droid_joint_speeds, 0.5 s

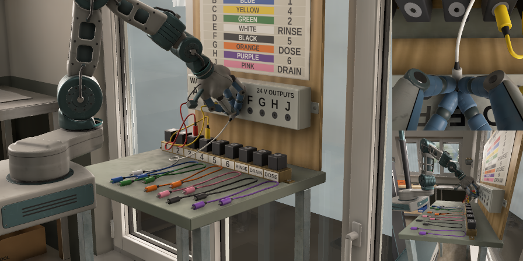R joints -20 50 2 128 -21 10 -64, 653 -56 157, 69 1 -73, 51 71 49, 6, tips 0 -16 156, 14 0 156, 0 9 154, -9 0 154. Torso joints 577. Base. Camera -643 -1367 523, 64 73 -23, 75 -66 -2

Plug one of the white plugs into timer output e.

[0.02, 0.06, -0.13, 0.15, -0.05, 0.00, -0.05, 1.00, 0.000, 0.028, -0.018, -0.036, 0.000, -0.032, 0.000, -0.034, -0.029, 0.036, 0.000, -0.030, 0.000, 0.000, 0.000, 0.000]
